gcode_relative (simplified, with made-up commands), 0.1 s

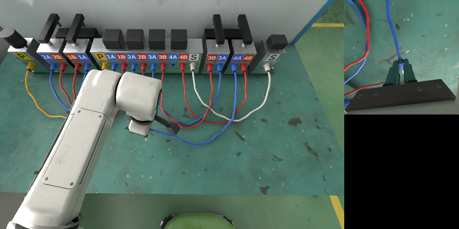R 649 287 75, 2 14 -99, -96 26 2, 15. Base. Head 0 67. Camera 500 195 542, 39 0 -92, 0 -100 0

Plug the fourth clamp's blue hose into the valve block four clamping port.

G91 G1 X11.4 Y-5.1 Z2.6 A-0.3 B-0.2 C-4.5 S0.3
